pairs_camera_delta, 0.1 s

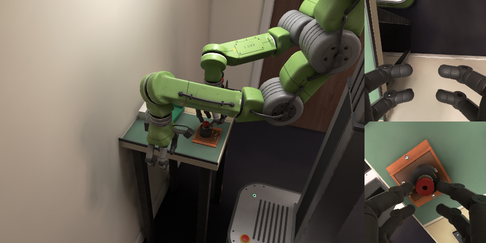R 101 -4 1092, 1 77 64, -63 -50 60, 31, tips 18 -24 146, 18 23 146, -18 24 146, -18 -23 146. L -57 111 898, 0 77 64, -31 61 -73, 31, tips 18 23 131, 18 -23 131, -18 -22 130, -18 23 130. Base. Camera 761, 0 -77 -64

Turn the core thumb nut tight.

R: position x=-6 y=-3 z=+4 rotation rx=-0.1 ry=-18.8 rz=-15.8 grip=-1 thumb thumb_x=+0 thumb_y=+0 thumb_z=+0 index index_x=+0 index_y=+0 index_z=+0 middle middle_x=+0 middle_y=-1 middle_z=+0 ring ring_x=+0 ring_y=+0 ring_z=+0 | L: position x=+0 y=+0 z=+0 rotation rx=+0.0 ry=+0.0 rz=-0.1 grip=-1 thumb thumb_x=+0 thumb_y=+0 thumb_z=+0 index index_x=+0 index_y=-1 index_z=+0 middle middle_x=+0 middle_y=+0 middle_z=+0 ring ring_x=+0 ring_y=+0 ring_z=+0 | base forward=+0 left=+0 turn_left=+0.0
